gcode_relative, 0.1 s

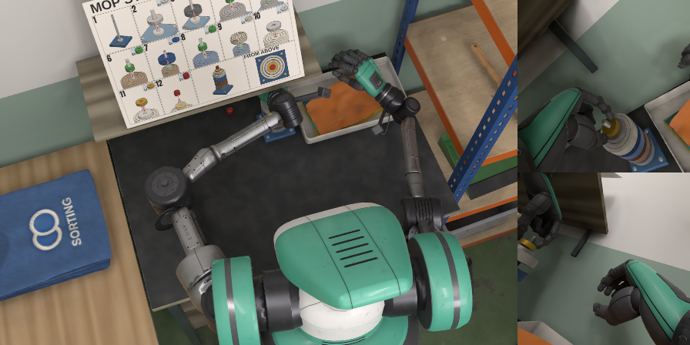R 709 -119 135, 62 71 -34, 27 21 94, 20, tips 15 29 124, 21 64 125, 4 65 125, -12 64 122, -28 67 109. L 628 58 175, 22 4 -97, -94 -24 -23, 7, tips 1 -29 125, 29 -58 124, 7 -44 69, -10 -41 63, -22 -41 56. Base. Camera -277 143 1709, 41 -1 -91, -12 -99 -4

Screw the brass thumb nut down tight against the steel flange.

T2 G91 G1 X0.0 Y0.0 Z0.0 A0.0 B0.0 C0.0 S12.8
T2 M100 (thumb) 0.3 1.7 -0.1
T2 M100 (index) 0.3 -1.8 0.0
